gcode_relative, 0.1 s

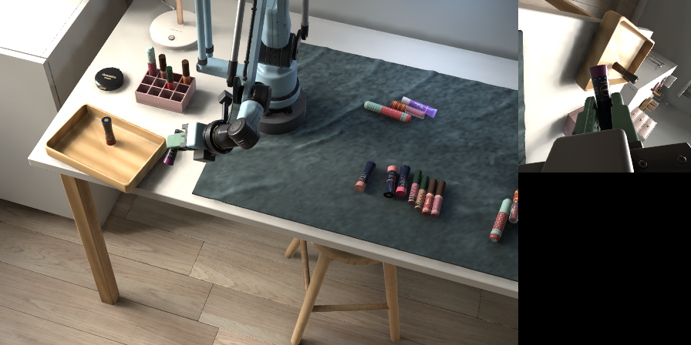R 260 -139 121, -18 -76 -62, 50 -61 61, 20. Camera 1187 326 1327, -59 -18 -79, -31 95 1

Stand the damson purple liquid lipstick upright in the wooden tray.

G91 G1 X1.5 Y-12.3 Z-0.1 A0.3 B4.0 C0.1 S16.1
